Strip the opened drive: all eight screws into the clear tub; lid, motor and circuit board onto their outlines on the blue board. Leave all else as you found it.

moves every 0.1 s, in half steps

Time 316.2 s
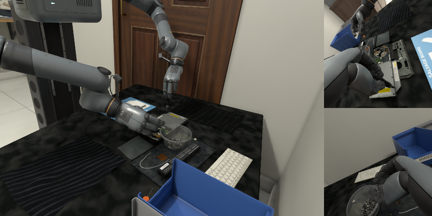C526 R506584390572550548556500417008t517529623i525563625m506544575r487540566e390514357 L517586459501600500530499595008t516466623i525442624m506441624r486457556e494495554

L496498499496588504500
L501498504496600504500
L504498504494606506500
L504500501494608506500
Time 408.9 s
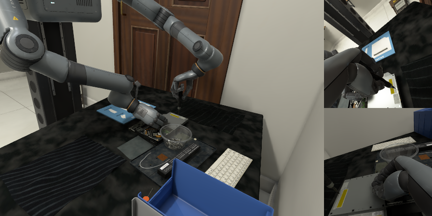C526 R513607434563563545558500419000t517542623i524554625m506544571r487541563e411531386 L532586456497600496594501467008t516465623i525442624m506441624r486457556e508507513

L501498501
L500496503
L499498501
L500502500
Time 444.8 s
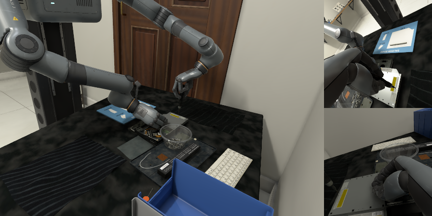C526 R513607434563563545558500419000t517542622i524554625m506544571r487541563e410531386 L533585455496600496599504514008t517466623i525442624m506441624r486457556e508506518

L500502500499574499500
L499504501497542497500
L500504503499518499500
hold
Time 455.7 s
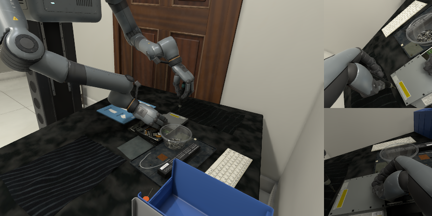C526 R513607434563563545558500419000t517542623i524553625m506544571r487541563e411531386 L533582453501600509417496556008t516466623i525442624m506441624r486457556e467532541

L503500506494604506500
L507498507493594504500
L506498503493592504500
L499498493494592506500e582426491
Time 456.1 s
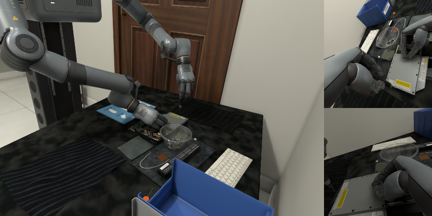C526 R513607434563563545558500419000t517542623i524553625m506544571r487541563e411531386 L533583454503600504485497599008t516466623i524442624m506441624r486457556e485512551

L496498490494596506500
L496498496494596506500
L497498503494598506500
L501500507493604507500
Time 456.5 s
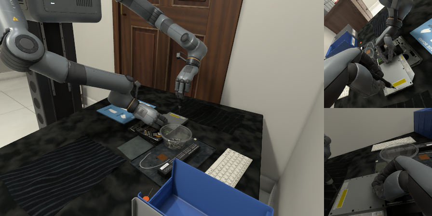C526 R513607434563563545558500419000t517542623i524553625m506544571r487541563e410531386 L532584454501600499555500583008t516466623i524442624m506441624r486457556e497507543

L506502508493612507500
L506502506494612506500
L503500503494612503500
L501500501494614500500
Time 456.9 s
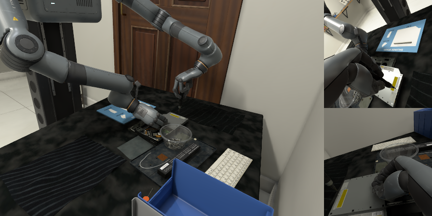C526 R513607434563563545558500419000t517542623i524553625m506544571r487541563e410531386 L533584456496600495599504514008t516466623i524442624m506441624r486457556e505509523

L500502503496604499500
L499504501497574497500
L499504501499542496500
L499504504500518497500
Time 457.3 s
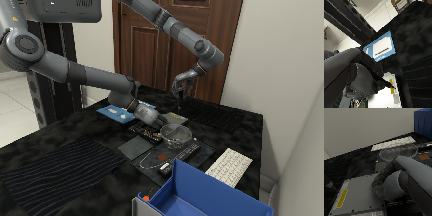C526 R513607434563563545558500419000t517542623i524553625m506544571r487541563e410531386 L533585456496600495595502467008t516466623i524442624m506441624r486457556e507508513

hold
L500502500
L500500497
L500500497
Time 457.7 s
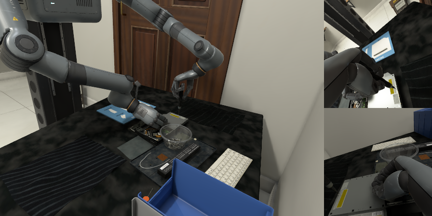C526 R513607434563563545558500419000t517542623i524553625m506544571r487541563e410531386 L533585456496600495594502467008t516466623i524442624m506441624r486457556e507508513

hold
hold
hold
Ri500498499 L499498499
L497496500
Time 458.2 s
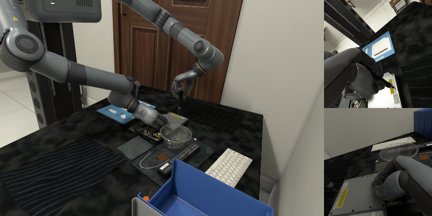C526 R513607434563563545558500419000t517542623i524553625m506544571r487541563e410531386 L533585456496600495594502467008t516466623i524442624m506441624r486457556e507509513

L499500501
hold
hold
L500502500
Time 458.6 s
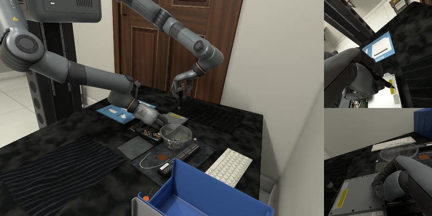C526 R513607434563563545558500419000t517542623i524554625m506544571r487541563e410531386 L532585456496600495594502467008t516466623i524442624m506441624r486457556e507509513

hold
L500500500
hold
hold
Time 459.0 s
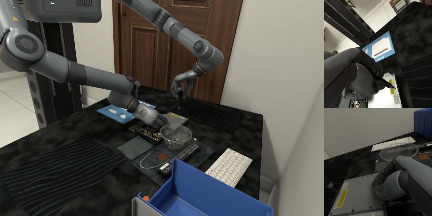C526 R513607434563563545558500419000t517542623i524554625m506544571r487541563e410531386 L532585456496600495594502467008t516466623i524442624m506441624r486457556e507509513

L500498500
hold
hold
L500502500
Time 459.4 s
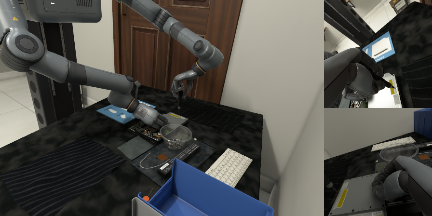C526 R513607434563563545558500419000t517542623i524554625m506544571r487541563e410531386 L532585456496600495594502467008t516466623i524442624m506441624r486457556e507509513

hold
hold
hold
hold
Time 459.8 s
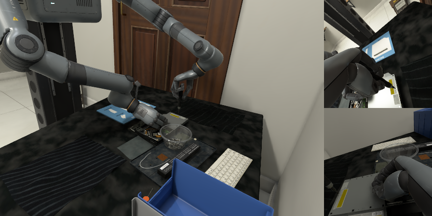C526 R513607434563563545558500419000t517542623i524554625m506544571r487541563e410531386 L532585456496600495594502467008t516466623i524442624m506441624r486457556e507509513

hold
hold
hold
hold
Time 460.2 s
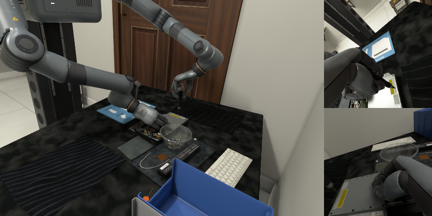C526 R513607434563563545558500419000t517542623i524554625m506544571r487541563e410531386 L532585456496600495594502467008t516466623i524442624m506441624r486457556e507509513

L501502499501480501500e500496506
L501502499501460501500
L500502503501442501500
L497502503500428500500
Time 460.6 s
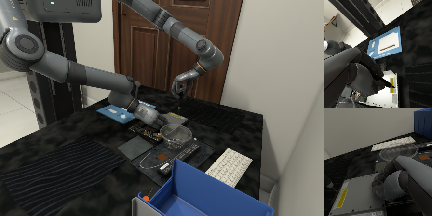C526 R513607434563563545558500419000t517542623i524554625m506544571r487541563e410531386 L532585456497600495600503494008t516466623i524442624m506441624r486457556e506509517

Ri500497500 L496502501500422500500
L496502501500422500500
Ri500497499 L497502500500422500500
L497502500500422500500e470492571
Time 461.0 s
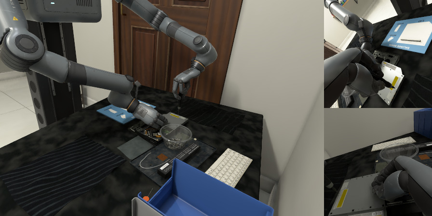C526 R513607434563563545558500419000t517542623i524554626m506544571r487541563e411531386 L532585456500600495590502543008t516466623i524442624m506441624r486457556e501510531

L497502500500422500500
L496502499499422499500
L496502499500420497500
L497502497501422499500
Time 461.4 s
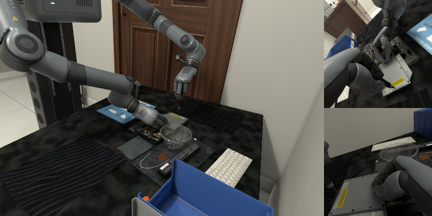C526 R513607434563563545558500419000t517542623i524554625m506544571r487541563e411531386 L531585456504600496543502590008t516466623i524442624m506441624r486457556e494507546

L499502499500428500500
L499502499499434499500
L499502499500434497500e452526526
L501502499500434497500
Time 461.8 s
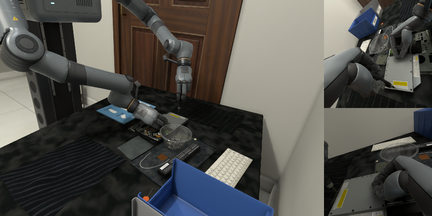C526 R513607434563563545558500419000t517542623i524554625m506544571r487541563e410531386 L531585455505600498493502600008t516466623i524442624m506441624r486457556e486508553

L501502499501432499500
L501502501501426499500e408590482
L500502500500422497500
L499502499500420497500
